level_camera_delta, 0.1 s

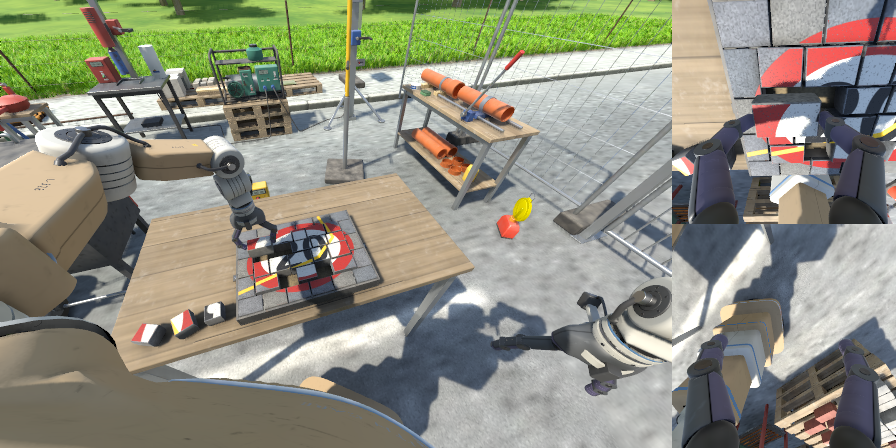R 379 478 90, 0 100 0, 88 0 -47, 126, tips 0 -74 146, 0 74 147. L -249 566 443, 0 100 0, 95 0 30, 71, tips 0 47 146, 0 -40 147. Base. Camera 1484, 0 73 68, 100 0 0

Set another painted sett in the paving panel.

R499500500500500500500t500500500i500500500 L503501502501500499485t500488499i500517497 B500500500
